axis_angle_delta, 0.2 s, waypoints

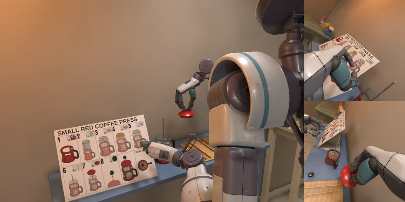R 725 85 245, 0 0 -100, 27 96 0, 11, tips 21 36 154, 36 67 156, 9 68 154. L 504 331 168, 98 -1 -20, -4 -99 -15, 9, tips 24 -37 133, 26 -79 135, 9 -54 93. Base. Camera -525 583 699, 93 -23 -29, -25 -97 -3

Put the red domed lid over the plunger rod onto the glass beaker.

right position: -1.1 4.7 2.1; rotation: 0.11 0.02 0.99 4.6; gripper: 0.1; thumb: 0.2 1.8 -0.5; index: -0.3 -1.1 -0.4; middle: -0.1 -0.6 -0.2
left position: 0.0 0.0 0.0; rotation: -0.21 0.20 -0.96 0.1; gripper: 0.9; thumb: 0.0 0.0 0.0; index: 0.0 0.0 0.0; middle: 0.0 0.0 0.0
base: 0.0 0.0 0.0
